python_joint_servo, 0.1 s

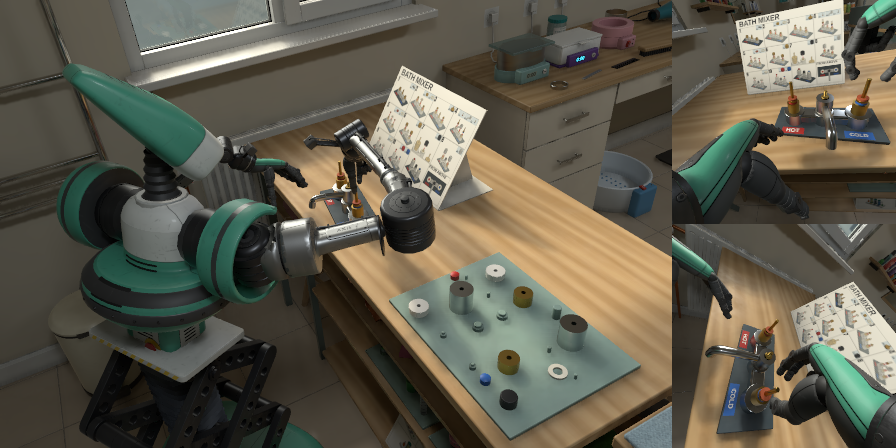R joints 115 60 -94 113 79 -61 34, 550 -157 143, 0 1 -100, 92 40 0, 33, tips 15 23 125, 24 71 126, 6 71 126, -10 41 65, -22 40 59. L joints 45 36 -31 117 50 -73 42, 529 54 73, -6 -46 -89, -97 23 -5, 96, tips 15 12 123, 21 -106 124, 4 -106 125, -13 -107 122, -28 -104 102. Torso joints 170. Base. Camera -527 -834 927, 67 47 -58, 51 -85 -10
right.servo_j([2.010, 1.046, -1.648, 1.972, 1.380, -1.069, 0.595])
right.gripper.move(0.033)
right.move_thumb(0.015, 0.023, 0.125)
right.move_index(0.024, 0.071, 0.126)
right.move_middle(0.006, 0.071, 0.126)
right.move_ring(-0.010, 0.041, 0.065)
right.move_little(-0.022, 0.040, 0.059)
left.servo_j([0.790, 0.625, -0.540, 2.047, 0.880, -1.267, 0.740])
left.gripper.move(0.096)
left.move_thumb(0.015, 0.012, 0.123)
left.move_index(0.021, -0.106, 0.124)
left.move_middle(0.004, -0.106, 0.125)
left.move_ring(-0.013, -0.107, 0.122)
left.move_little(-0.028, -0.104, 0.102)
torso.move(0.170)
base.move(0.000, 0.000, 0.000)

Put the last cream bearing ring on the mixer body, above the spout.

right.servo_j([2.030, 1.039, -1.623, 1.958, 1.414, -1.104, 0.579])
right.move_thumb(0.015, 0.022, 0.125)
right.move_little(-0.021, 0.039, 0.060)
